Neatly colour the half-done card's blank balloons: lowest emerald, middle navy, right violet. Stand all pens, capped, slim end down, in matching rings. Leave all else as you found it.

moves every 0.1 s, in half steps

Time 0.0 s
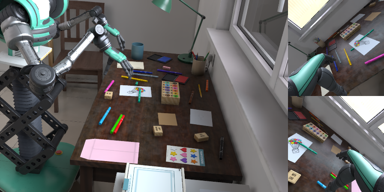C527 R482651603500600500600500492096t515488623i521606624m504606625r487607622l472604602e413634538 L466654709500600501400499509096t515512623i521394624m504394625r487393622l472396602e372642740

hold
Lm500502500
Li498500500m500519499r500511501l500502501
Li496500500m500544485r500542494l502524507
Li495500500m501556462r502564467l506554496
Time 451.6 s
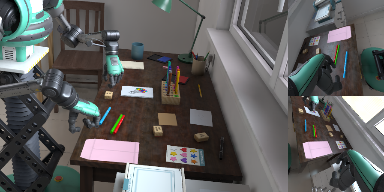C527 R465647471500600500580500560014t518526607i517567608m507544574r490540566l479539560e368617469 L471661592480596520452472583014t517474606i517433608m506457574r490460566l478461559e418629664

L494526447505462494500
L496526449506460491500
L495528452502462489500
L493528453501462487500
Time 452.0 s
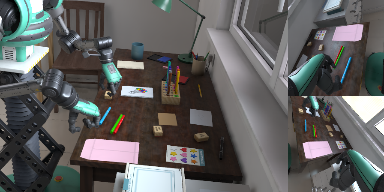C527 R465647471500600500580500560014t518526607i517567608m507544574r490540566l479539560e368617469 L470666583479596519432472568014t517474606i517433608m506457574r490460566l478461559e416634655

L494530457500462486500
L495530459497462485500
L494532465493464483500
L493536470492466481500
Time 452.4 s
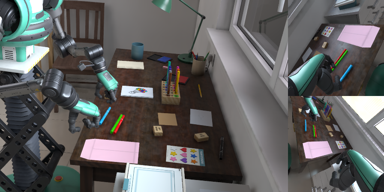C527 R465647471500600500580500560014t518526607i517567608m507544574r490540566l479539560e368617469 L469673573484598512412481544014t517474606i517433608m506457574r490460566l478461559e411638648

L494538477492466481500
L494538482489468481500
L496538488487472482500
L498534494488478484500
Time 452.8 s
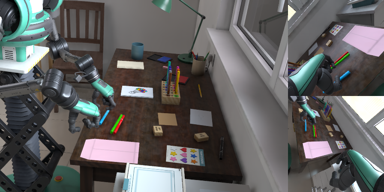C527 R465647471500600500580500560014t518526607i517567608m507544574r490540566l479539560e368617469 L469680569494600504404493526014t517474606i517433608m506457574r490460566l478461559e402640645

L499530498493486490500
L498524501
L500516500
hold
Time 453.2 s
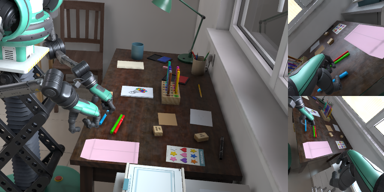C527 R464647471500600500580500560014t518526607i517567608m507544574r490540566l479539560e368617469 L469686569500600500402500518014t517474606i517433608m506457574r490460566l478461559e399640645

L500500500
hold
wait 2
L496508498
L493518493
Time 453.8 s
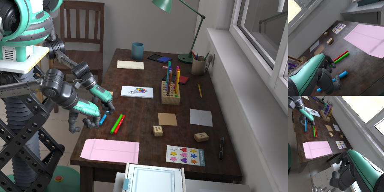C527 R465647471500600500580500560014t518526607i517567608m507544574r490540566l479539560e368617469 L468688569500600500402500518014t517474606i517433608m506457574r490460566l478461559e399640645

L490528490
L491530491
L494532495
L496528498
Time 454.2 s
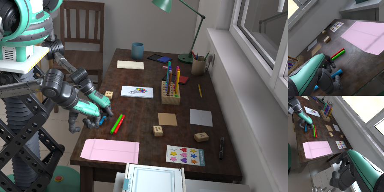C527 R464647471500600500580500560014t518526607i517567608m507544574r490540566l479539560e368617469 L467694567499600500402499518014t517474606i517433608m506457574r490460566l478461559e397641644

L500520500
L500514500
hold
L500502500
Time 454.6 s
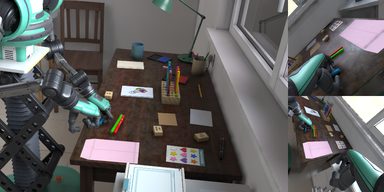C527 R465647471500600500580500560014t518526607i517567608m507544574r490540566l479539560e368617469 L467697567500600500402500518014t517474606i517433608m506457574r490460566l478461559e397641643

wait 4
L500500500
L500502500
hold
L500502500
L500502500
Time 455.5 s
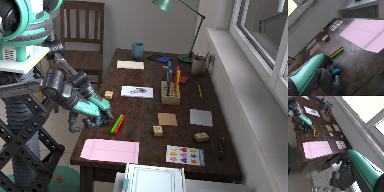C527 R465647471500600500580500560014t518526607i517567608m507544574r490540566l479539560e368617469 L467697567500600500402500518014t517474606i517433608m506457574r490460566l478461559e397641643

L498504501
hold
hold
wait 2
L500500500
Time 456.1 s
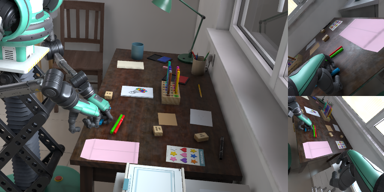C527 R465647471500600500580500560014t518526607i517567608m507544574r490540566l479539560e368617469 L466698567500600500402500518014t517474606i517433608m506457574r490460566l478461559e397641643

L500502500
hold
L502502499
L502502499
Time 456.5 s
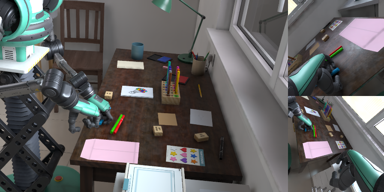C527 R465647471500600500580500560014t518526607i517567608m507544574r490540566l479539560e368617469 L467698567499600500402499518014t517474606i517433608m506457574r490460566l478461559e397641643

L500502500
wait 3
L500498500t500497500i500503500
Lt500495500i501505500
hold
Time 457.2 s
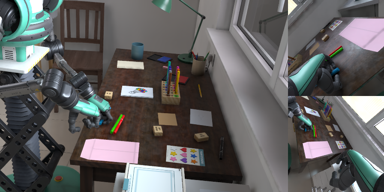C527 R465647471500600500580500560014t518526607i517567608m507544574r490540566l479539560e368617469 L467698567499600500402499518009t517470607i518436608m506457574r490460566l478461559e397641643

Li501505500
Lt500498500i500505500
Li500505500
Lt500498500i500505500
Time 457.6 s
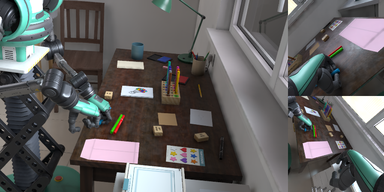C527 R465647471500600500580500560014t518526607i517567608m507544574r490540566l479539560e368617469 L467698567499600500402500518004t517468607i518441608m506457574r490460566l478461559e397641643

Lt500497500i501505500
Lt500501499i500501499
Lm500500499r500500499
Ll500500499
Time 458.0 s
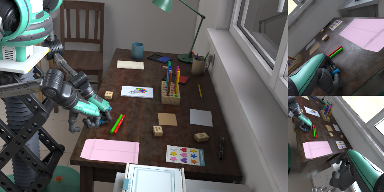C527 R465647471500600500580500560014t518526607i517567608m507544574r490540566l479539560e368617469 L467698567500600500402500518004t517469606i518442608m506457574r490460566l478461559e397641643

Lt500499500
Li500501500m500500499
Lr500500499
hold
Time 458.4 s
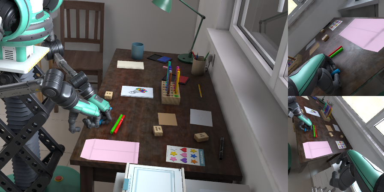C527 R465647471500600500580500560014t518526607i517567608m507544574r490540566l479539560e368617469 L467698567500600500402500518003t517468606i518442608m506457573r490460564l478461558e397641643

hold
hold
L500478503505500497500
L501456504509500496500
L501434512515498497500
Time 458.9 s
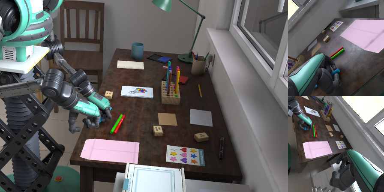C527 R465647471500600500580500560014t518526607i517567608m507544574r490540566l479539560e368617469 L467694568501600503402501518003t517468606i518442608m506457573r490460564l478461558e397641643

L503424518519498496500
L504420529519500496500
L507422537519500496500e519498509
L507424541518500497500e521496509
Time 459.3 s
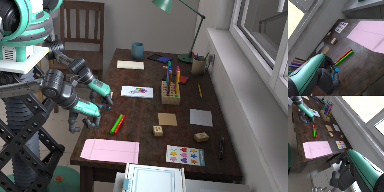C527 R464647471500600500580500560014t518526607i517567608m507544574r490540566l479539560e368617469 L468678573504599515402501518003t517468606i518442608m506457573r490460564l478461558e399641643

L506424535518500497500e524496503
L503420522519500496500
L501418509522498497500
L500430500518498497500
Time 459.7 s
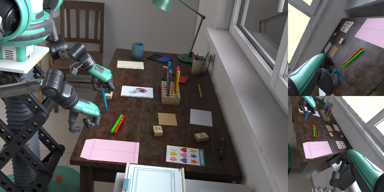C527 R465647472500600500580500560014t518526607i517567608m507544574r490540566l479539560e368617469 L468664579506596526402501518003t517468606i518442608m506457573r490460564l478461558e404640641

L499448498513500498500
L500472500
L500490500503500500500
hold
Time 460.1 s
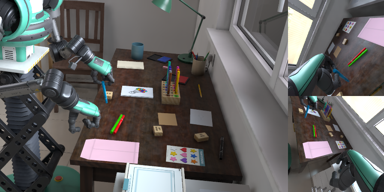C527 R465647471500600500580500560014t518526607i517567608m507544574r490540566l479539560e368617469 L468655579507594534402500518003t517468606i518442608m506457573r490460564l478461558e407640638

hold
hold
hold
hold
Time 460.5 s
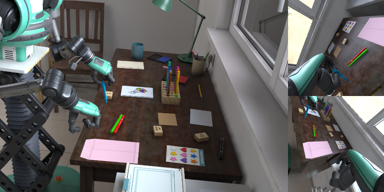C527 R465647471500600500580500560014t518526607i517567608m507544574r490540566l479539560e368617469 L469655579506594534402500518003t517468606i518442608m506457573r490460564l478461558e407640638

hold
hold
hold
L506490501503500500500t501499499
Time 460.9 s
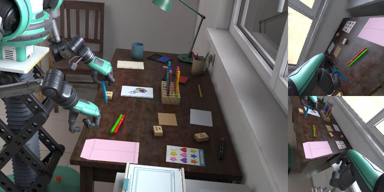C527 R465647471500600500580500560014t518526607i517567608m507544574r490540566l479539560e368617469 L469655579506594534402500518003t517468606i518442608m506457573r490460564l478461558e407640638

L517482503506498501500t501496498i501504498m500500498r500500499l501499499
L548480515513496505500t501492496i501507496m500500497r500500497l501499498
L578484533520494510500t501491496i502509495m500500497l501499497
L592484550518494512500m500500497r500500497e564480493
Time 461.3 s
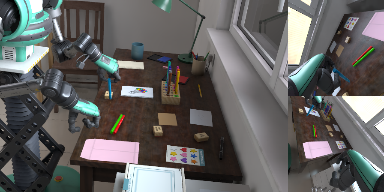C527 R464647471500600500580500560014t518526607i517567608m507544574r490540566l479539560e368617469 L477652582502591542401495515002t518466606i518443608m506456570r491460562l479460556e414638634

L591482563513494511500t501491496m500500497r500500497l500500498
L587478570505494511500i501509495m500500497l500500498
L582476577503496510500m500500497r500500497l500500498
L579474579500496510500
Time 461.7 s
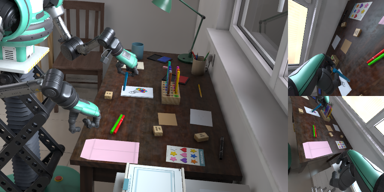C527 R465647471500600500580500560014t518526607i517567608m507544574r490540566l479539560e368617469 L494648596493588546402486511001t518466606i518443608m506456567r491460559l479460554e425634636

L577474580497496510500m500500497r499499498l500499498e542472534
L575472581493498507500e541470540
L573472585490498507500
L570474588487498507500m500499499r500499499l500499499e532470538
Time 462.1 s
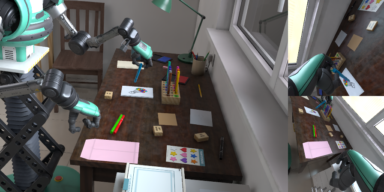C527 R465647471500600500580500560014t518526607i517567608m507544574r490540566l479539560e368617469 L507643611487589543402481510001t518466606i518443608m506456564r490459557l478459552e433628643

L569470586486500505500e533468540
L567468587483502504500e530468535
L567468587480502502500r500498499e528468529
L568466589477502499500
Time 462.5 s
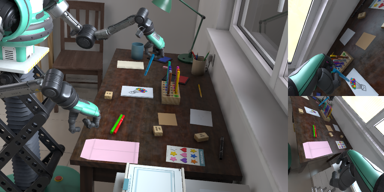C527 R465647471500600500580500560014t518526607i517567608m507544574r490540566l479539560e368617469 L523637631483594531403478513002t518466606i518443608m506455563r490458556l478458551e440622650

L566466588474504499500
L564462587472506495500
L563458585468508493500
L557456577467510489500
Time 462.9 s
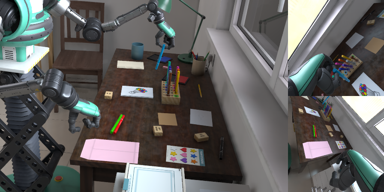C527 R465647471500600500580500560014t518526607i517567608m507544574r490540566l479539560e368617469 L536629648486598512403484520002t518466606i518443608m506455563r490457556l478458551e446613655

L552456566465510486500
L542458551468510483500
L532462538473510483500
L522470524481508487500
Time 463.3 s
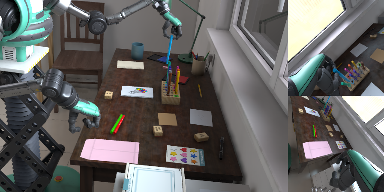C527 R465647472500600500580500560014t518526607i517567608m507544574r490540566l479539560e368617469 L545621658497600491404500529002t518466606i518443608m506455563r490457556l478458551e450606658

L515478514486504490500
L506488505491502494500
hold
hold
